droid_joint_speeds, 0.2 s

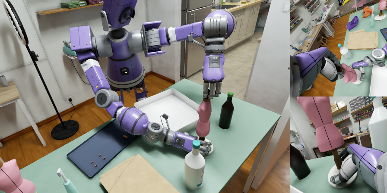R joints 77 -12 -64 41 116 -20 -26, 539 299 31, -23 82 -52, 88 40 25, 64, tips 16 8 124, 21 87 125, 4 87 125, -13 88 121. L joints 146 62 -101 94 97 -75 13, 542 293 298, -17 7 -98, -93 33 18, 18, tips 16 -31 124, 21 -64 125, 4 -64 125, -12 -60 122. Torso joints 377. Base. Camera 1063 21 661, -83 7 -55, 15 99 -9

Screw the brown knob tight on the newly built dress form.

[0.00, 0.00, 0.00, -0.01, 0.00, 0.00, -0.01, 0.28, 0.000, 0.000, 0.000, 0.000, 0.000, 0.000, 0.000, 0.000, 0.000, 0.000, 0.000, 0.000, -0.34, -0.18, 0.35, -0.68, 0.92, -0.31, -2.54, 0.97, -0.002, 0.001, -0.005, 0.000, 0.000, 0.000, 0.000, 0.000, 0.000, 0.000, 0.000, 0.000, 0.000, 0.000, 0.000, 0.00]
